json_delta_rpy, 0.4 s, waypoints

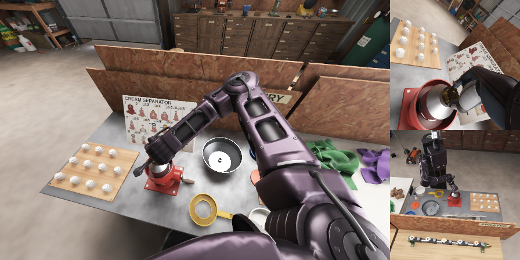R 410 52 211, -1 2 -100, 94 33 0, 12, tips 7 22 104, 14 55 106, 6 38 53, -9 36 47, -18 35 43. Base. Head -18 50. Camera 125 -24 685, 61 -20 -77, -31 -95 0

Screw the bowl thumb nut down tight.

{"arm": {"position": {"x": -0.4, "y": -1.8, "z": 0.6}, "rotation": {"roll": -0.5, "pitch": 0.2, "yaw": -8.0}, "grip": 0.00, "thumb": {"thumb_x": 15.8, "thumb_y": 31.1, "thumb_z": -13.1}, "index": {"index_x": 4.6, "index_y": -30.3, "index_z": -14.0}, "middle": {"middle_x": 0.0, "middle_y": 0.1, "middle_z": 0.0}, "ring": {"ring_x": -0.3, "ring_y": -0.6, "ring_z": 0.4}, "little": {"little_x": 0.5, "little_y": -0.8, "little_z": 0.7}}, "base": {"forward": -0.1, "left": 0.0, "turn_left": 0.0}}
